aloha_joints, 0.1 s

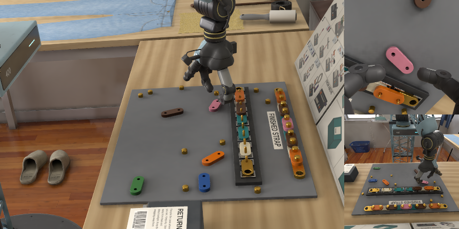R joints 15 50 34 106 -38 37 -78, 685 133 805, -4 6 -100, -48 87 7, 48, tips 0 -37 158, 30 124 158, 0 34 160, -30 122 159. Torso joints 495. Camera 714 -1305 1512, -10 88 -47, 99 6 -9
[0.262, 0.879, 0.591, 1.849, -0.662, 0.648, -1.361, 0.32, 0.000, -0.037, 0.158, 0.030, 0.124, 0.158, 0.000, 0.034, 0.160, -0.030, 0.122, 0.159, 0.495]

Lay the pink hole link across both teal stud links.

[0.262, 0.881, 0.590, 1.848, -0.663, 0.646, -1.363, 0.32, 0.000, -0.037, 0.158, 0.030, 0.125, 0.157, 0.000, 0.034, 0.160, -0.030, 0.125, 0.157, 0.495]
